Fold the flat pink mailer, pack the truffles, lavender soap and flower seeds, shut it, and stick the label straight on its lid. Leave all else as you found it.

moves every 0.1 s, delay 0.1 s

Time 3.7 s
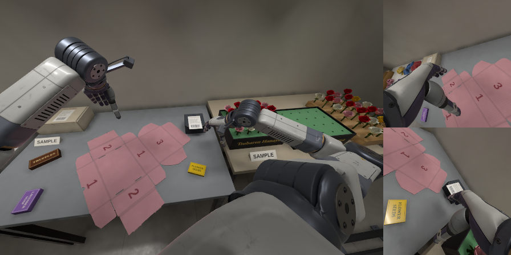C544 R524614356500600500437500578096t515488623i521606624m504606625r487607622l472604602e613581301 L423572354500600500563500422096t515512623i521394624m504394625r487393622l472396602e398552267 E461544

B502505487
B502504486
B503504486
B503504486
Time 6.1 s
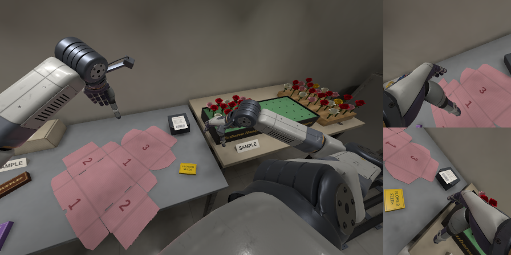C544 R524614356500600500437500578096t515488623i521606624m504606625r487607622l472604602e613581300 L423572354500600500563500422096t515512623i521394624m504394625r487393622l472396602e398551267 E461544

B500500498
B501501497
B501501497
B500501497
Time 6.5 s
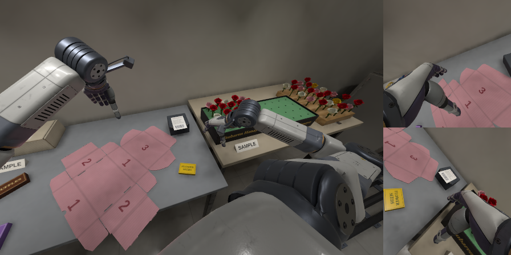C544 R524614356500600500437500578096t515488623i521606624m504606625r487607622l472604602e613581301 L423572354500600500563500422096t515512623i521394624m504394625r487393622l472396602e398552267 E461544

B500501497
B500501496
B500501496
B501501495
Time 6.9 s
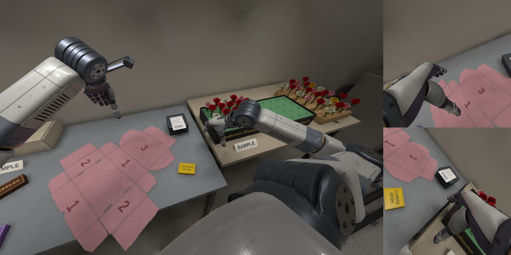C544 R524614356500600500437500578096t515488623i521606624m504606625r487607622l472604602e613581301 L423572354500600500563500422096t515512623i521394624m504394625r487393622l472396602e398552267 E461544

B501501495
B500501495
B500501494
B501502494
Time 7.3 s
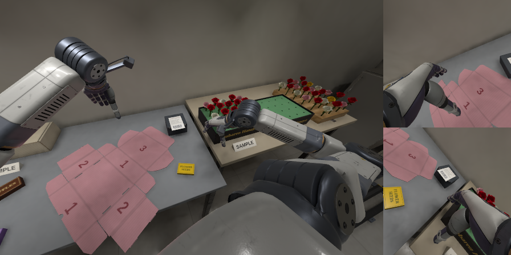C544 R524614356500600500437500578096t515488623i521606624m504606625r487607622l472604602e613581301 L423572354500600500563500422096t515512623i521394624m504394625r487393622l472396602e398551267 E461544

B501502494
B500502493
B500501493
B501501493
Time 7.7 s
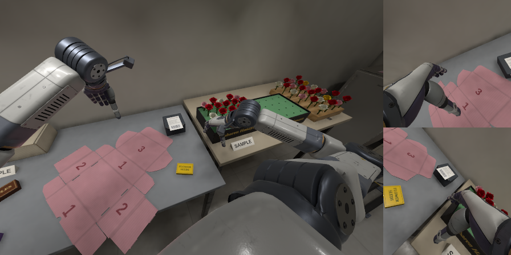C544 R524614356500600500437500578096t515488623i521606624m504606625r487607622l473605602e613581301 L423572354500600500563500422096t515512623i521394624m504394625r487393622l472396602e399551267 E461544

B501501493
B500502493
Rl496498502 B500502493
B501501493
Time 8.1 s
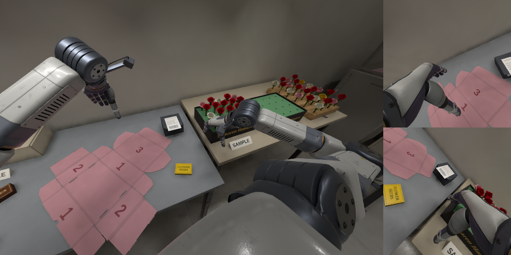C544 R524614355500600500436500577096t515488623i521606624m504606625r488607621l475607600e613581301 L423572354500600500563500422096t515512623i521394624m504394625r487393622l472396602e399551267 E461544

Rl495496503 B501501492
Rl494495503 B500502492
Rl493494504 B500502493
Rl493493505 B501501493
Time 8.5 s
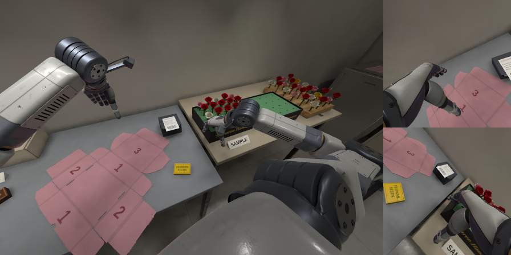C544 R523614355501600500434500576096t515488623i521606624m504606625r489607621l477608599e613580302 L423572354500600500563500422096t515512623i521394624m504394625r487393622l472396602e399551267 E461544

Rl491496503 B500501493
Rl491494504 B500501493
Rl490491506 B501501493
Rl488494504 B500501493
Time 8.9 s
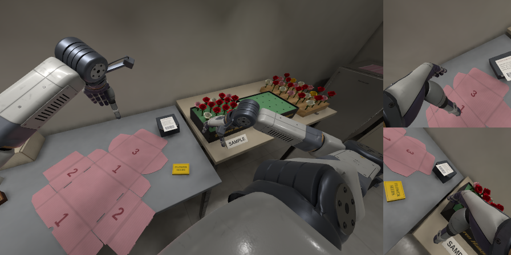C544 R523614355501600500434501575096t515488623i521606624m504606625r489607622l478603603e613580302 L423572354500600500563500422096t515512623i521394624m504394625r487393622l472396602e399552267 E461544

Rl487497502 B500501494
B501501495
Rl494502499 B500501495
Rr497500500l500507497 B500501495
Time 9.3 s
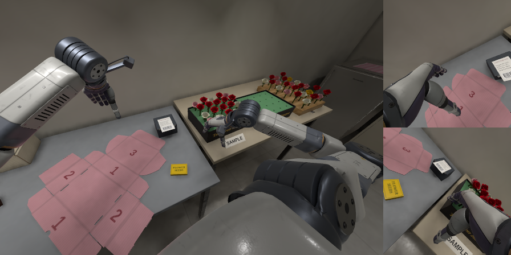C544 R524614355500600500436500577096t515488623i521606624m505607625r490607622l466595607e613581301 L423572354500600500563500422096t515512623i521394624m504394625r487393622l472396602e399551267 E461544

Rl505508496 B501501495
Rr496500500l507506497 B500501496
Rm497497501l506506496 B500501496
Rm497495501l503507496 B500501497
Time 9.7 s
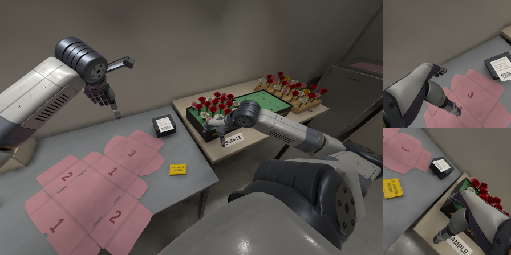C544 R524614355500600500436500577096t515488623i521606624m506610625r489606622l470600605e613581301 L423572354500600500563500422096t515512623i521394624m504394625r487393622l472396602e399551267 E461544

Rr496501500l502507496 B500501497
Rm496493501l502505497 B500500497
Rm496492501r497502500l502506496
Rm495491501l501506496 B500500498
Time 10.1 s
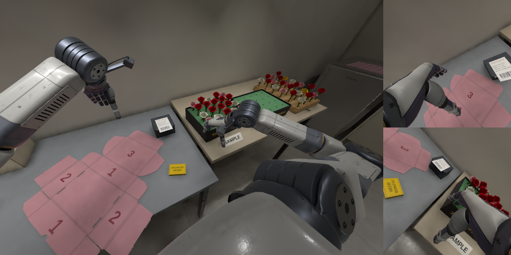C544 R524614355500600500436500577096t515488623i521606624m506611624r487606622l473603603e613581301 L423572354500600500563500422096t515512623i521394624m504394625r487393622l472396602e399551267 E461544

Rm495490501r498502499
Rm495489502l500507496
Rm495488502r499502499 B500500499
Rm494488502l500507495 B501502489
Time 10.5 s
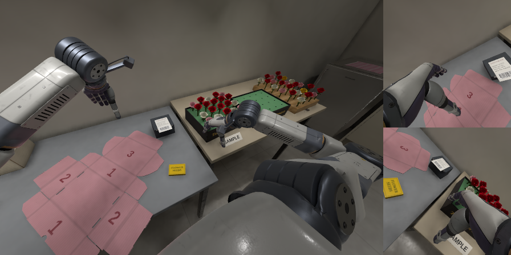C544 R524614355500600500436500577096t515488623i521606624m506611624r486606622l473603603e613581301 L423572354500600500563500422096t515512623i521394624m504394625r487393622l472396602e399551267 E461544

Rm494487502r500503499 B501504472
Rm493485502r501501499l499507496 B501506455
Rm492481502r501499500l499503498 B501505447
Rm489480502r501498501l500497503 B500503447
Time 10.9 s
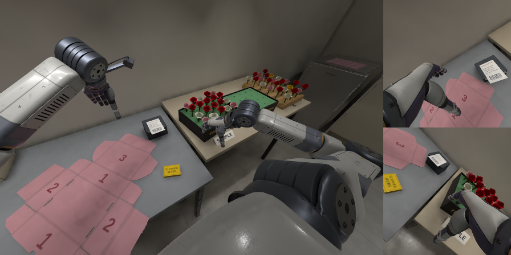C544 R523614355500600499434500575096t515488623i521606624m511614624r486609621l472609599e614581301 L423572354501600500563500422096t515512623i521394624m504394625r487393622l472396602e400551267 E461544

Rm492485501l500495504 B500501457
Rm501505500l500495504 B500501474
Rm501510499
Rm502510499
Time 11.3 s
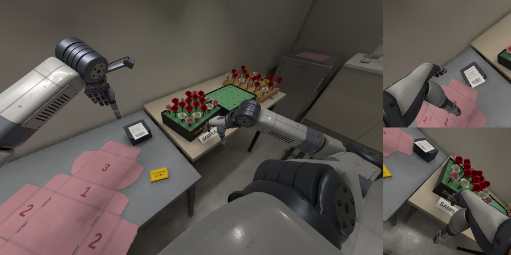C544 R524614355500600500437500577096t515488623i521606624m501598626r487607622l472605602e612581300 L423572354500600500563500422096t515512623i521394624m504394625r487393622l472396602e398551267 E461544

Rm502506499
hold
hold
hold
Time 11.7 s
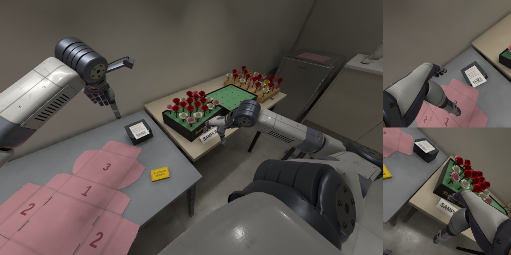C544 R524614356500600500437500578096t515488623i521606624m503606625r487607622l472604602e613581301 L423572354500600500563500422096t515512623i521394624m504394625r487393622l472396602e398551267 E461544

hold
hold
hold
hold
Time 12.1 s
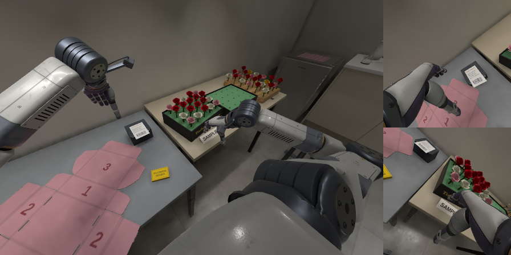C544 R524614356500600500437500578096t515488623i521606624m504606625r487607622l472604602e613581301 L423572354500600500563500422096t515512623i521394624m504394625r487393622l472396602e399551267 E461544

B500503500
B501511500
B501524499
B500537499
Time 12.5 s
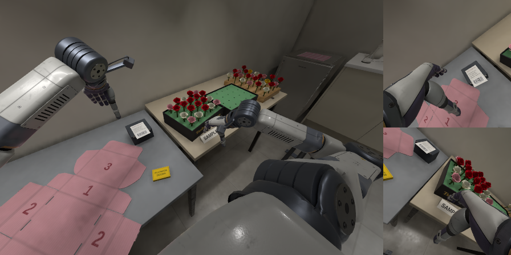C544 R524614355500600500437500578096t515488623i521606624m504606625r487607622l472604602e612581300 L423572354500600500563500422096t515512623i521394624m504394625r487393622l472396602e397551267 E461544

B500548499
B500555498
B501561498
B501561498
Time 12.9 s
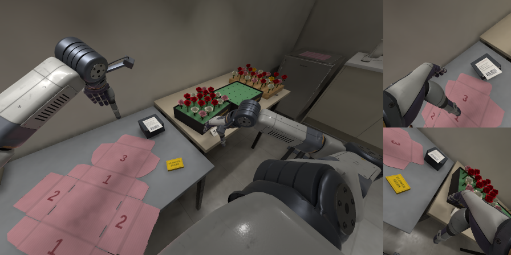C544 R524614356500600500437500578096t515488623i521606624m504606625r487607622l472604602e615581303 L423572354500600500563500422096t515512623i521394624m504394625r487393622l472396602e401551269 E461544

B500559498
B500556498
B500548499
B500537499
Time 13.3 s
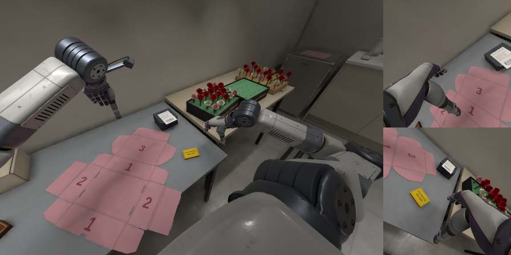C544 R524614356500600500437500578096t515488623i521606624m504606625r487607622l472604602e615581303 L423572354500600500563500422096t515512623i521394624m504394625r487393622l472396602e401552269 E461544

B500525499
B500512499
hold
hold
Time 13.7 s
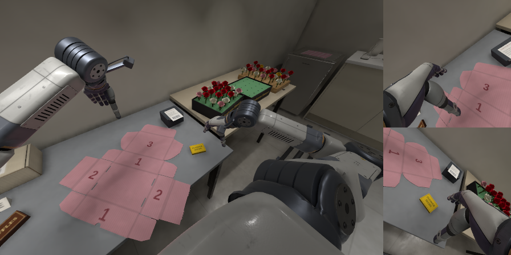C544 R524614356500600500437500578096t515488623i521606624m504606625r487607622l472604602e613581301 L423572354500600500563500422096t515512623i521394624m504394625r487393622l472396602e399552268 E461544

hold
hold
hold
hold
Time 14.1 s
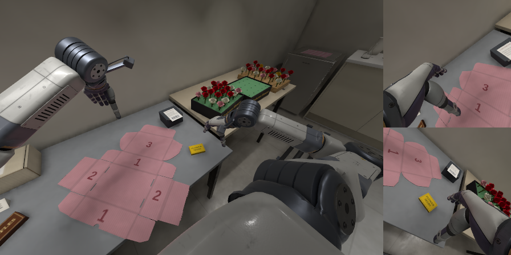C544 R524614356500600500437500578096t515488623i521606624m504606625r487607622l472604602e613581300 L423572354500600500563500422096t515512623i521394624m504394625r487393622l472396602e398551267 E461544

hold
hold
R500503500e500503500 L500503500e500503500
R500510500e500510500 L500510500e500510500
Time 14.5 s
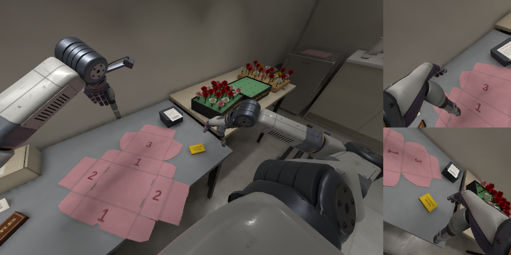C544 R524614356500600500437500578096t515488623i521606624m504606625r487607622l472604602e613581300 L423572354500600500563500422096t515512623i521394624m504394625r487393622l472396602e398551267 E461544

R500516500e500516500 L500516500e500516500
R500516500e500516500 L500516500e500516500
R500509500e500510500 L500509500e500510500
hold
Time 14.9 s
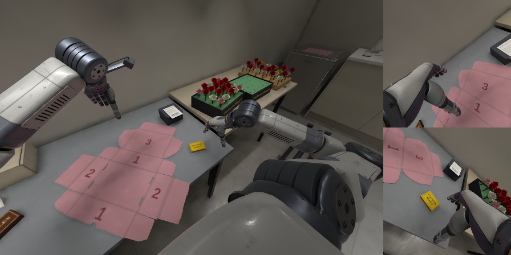C544 R524614356500600500437500578096t515488623i521606624m504607625r487607622l472604602e613581300 L423572354500600500563500422096t515512623i521394624m504394625r487393622l472396602e398552267 E461544

hold
L500500500
hold
hold
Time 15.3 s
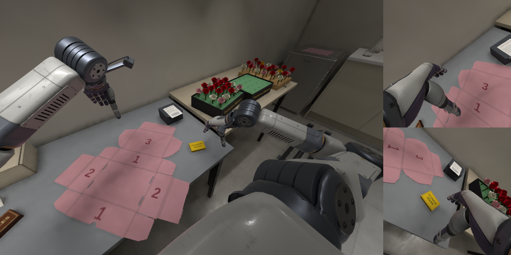C544 R524614356500600500437500578096t515488623i521606624m504607625r487607622l472604602e613581300 L423571354500600500563500422096t515512623i521394624m504394625r487393622l472396602e398552267 E461544

E510502
R500500500 E535505
E569510
E598515
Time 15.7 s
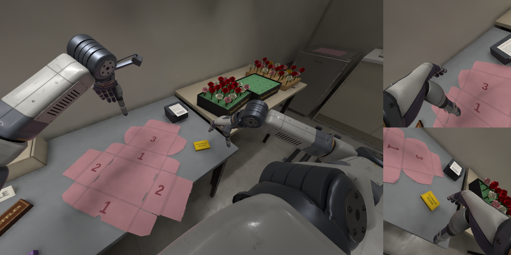C545 R534614353500600500443500583096t515488623i521606624m504607625r487607622l472604602e618581291 L433571360500600500556500417096t515512623i521394624m504394625r487393622l472396602e402551275 E466545

E614518
E611517
E589514
E554508
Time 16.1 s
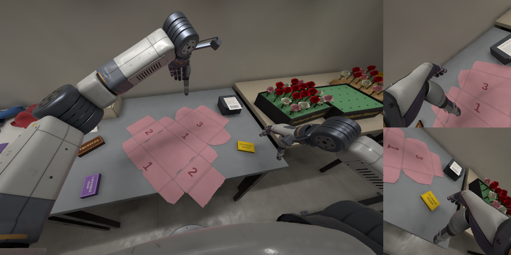C548 R580613329500600500481500598096t515488623i521606624m504607625r487607622l472604602e632580239 L490570376500600500519500402096t515512623i521394624m504394625r487393622l472396602e427550311 E489548

hold
hold
hold
hold
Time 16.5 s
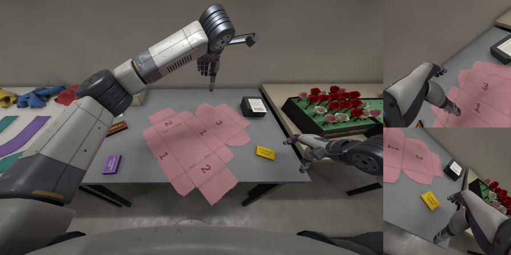C550 R596612313500600500500500600096t515488623i521606624m504607625r487607622l472604602e631579214 L516570375500600500500500400096t515512623i521394624m504394625r487393622l472396602e443550323 E500550

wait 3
Re496511501
Re492520502
Re490524503
Re490524504
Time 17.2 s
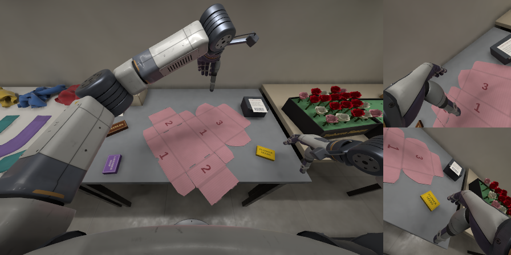C550 R596612313500600500500500600096t515488623i521606624m504607625r487607622l472604602e629584214 L517570375500600500500500400096t515512623i521394624m504394625r487393622l472396602e443550323 E500550

Re489524505
R493501503501496500500e493517507 L496505504502502499500
R483502508502490501500e500504510 L491512510504506499500
R472502512502484502500 L484521516506509498500
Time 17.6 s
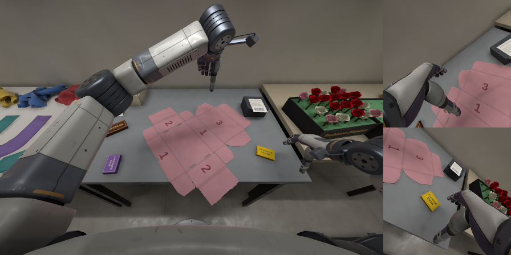C550 R595612313500600501498499600096t515488623i521606624m504607625r487607622l472604602e625593217 L516570376501600501499501400096t515512623i521394624m504394625r487393622l472396602e442550323 E500550

R464502516503480503500 L481526520508512497500
R459503519504476503500 L478531523509514496500
R456504520505474503500 L476532525510515496500
R455504520505474503500e509488537 L475533526510515495500
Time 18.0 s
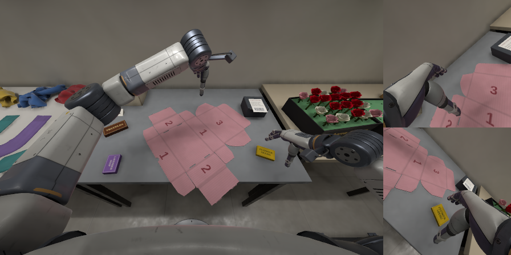C550 R581613320496600504469495595096t515488623i521606624m504607625r487607622l472604602e629589225 L509581384505599512482512402096t515512623i521394624m504394625r487393622l472396602e429560322 E500550

R455504520504474504500e501501541 L476533526510515495500
R455504521504474504500e493515543 L475534527511515496500
R455504521505474504500e483527544 L476534527511515496500
R454504521505473504500 L476534526510515495500
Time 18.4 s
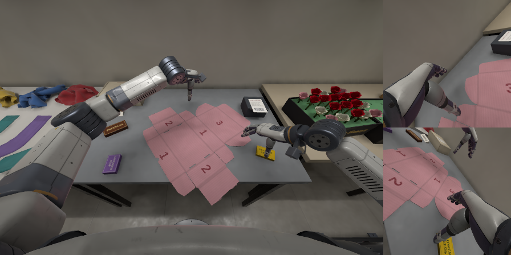C550 R562615328489599507436488576096t515488623i521606624m504607625r487607622l472604602e630588243 L499595396515596524462528412096t515512623i521394624m504394625r487393622l472396602e415572316 E500550

R454504521505473504500 L476534526510515495500e485511490
R460507518504477503500 L478534524509513496500
R467512515503481503500 L481533520508511496500
R477517510502486502500 L487531514506508497500
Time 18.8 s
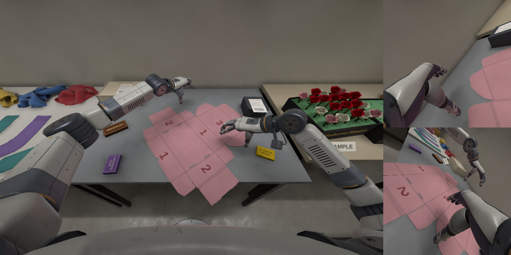C550 R543618337482598508413480546096t515488623i521606624m504607625r487607622l472604602e619600261 L490610407527591533446542427096t515512623i521394624m504394625r487393622l472396602e409577312 E500550

R486520506502492501500 L492528509505504499500
R494520503501496501500 L497523504
R498518501 L499520501501501500500
R500511500 L501512500
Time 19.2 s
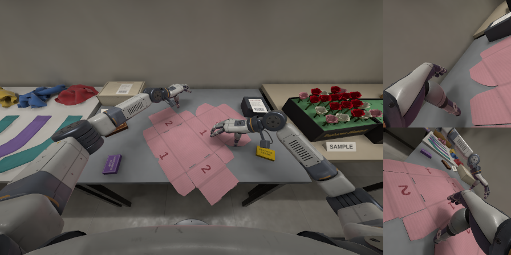C550 R535626340478597507408477532096t515488623i521606624m504607625r487607622l472604602e612605267 L485622412532587537442548434096t515512623i521394624m504394625r487393622l472396602e411583311 E500550

hold
hold
hold
R500505499501501500500 L498505499
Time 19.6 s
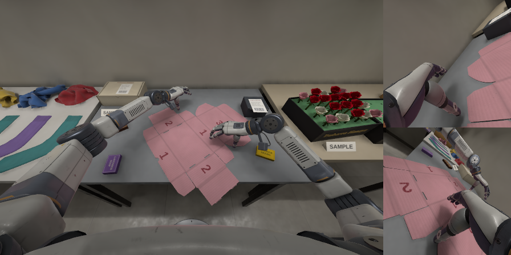C550 R535628340478597507408477532096t515488623i521606624m504607625r487607622l472604602e612606266 L486625412532587537442549435096t515512623i521394624m504394625r487393622l472396602e413585310 E500550

R499510499501501499500 L497510499499500500500
R499511499 L498511499
R499509501500500500500 L497508499
R496506511500502501500 L484506493499501501500
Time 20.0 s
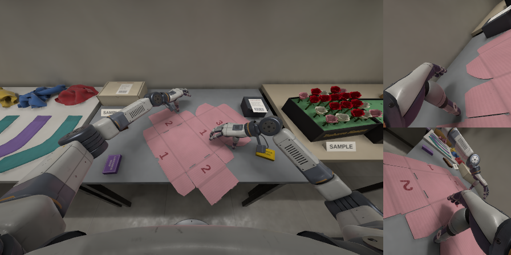C550 R535631340479597508408477532096t515488623i521606624m504607625r487607622l472604602e612607265 L485628411532588536442548434096t515512623i521394624m504394625r487393622l472396602e413587310 E500550

R491502522500504501500 L470503488498502502500e474499489
R489499531501505501500 L461502487498503502500e470498487
R491498537501506501500 L461501488498503502500
R498499546501508501500 L467501488498502501500
